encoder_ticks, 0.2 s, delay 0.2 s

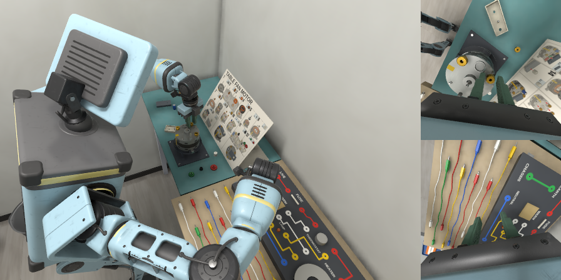R joints 139 58 -118 100 -77 84 -83, 497 -355 1013, -1 -1 -100, 86 52 -1, 42. L joints 120 31 -95 97 96 -87 -9, 507 132 992, 1 0 -100, 96 27 1, 26. Torso joints 439. Base. Camera 158 -608 1794, 35 56 -75, 87 -50 3
3634,2704,710,3183,1170,3001,1103,42,3416,2404,963,3154,3137,1052,1946,26,439,0,0,2048

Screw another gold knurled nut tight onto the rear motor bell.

3630,2703,709,3182,1170,2999,1103,42,3430,2402,939,3152,3153,1070,2535,26,440,0,0,2048
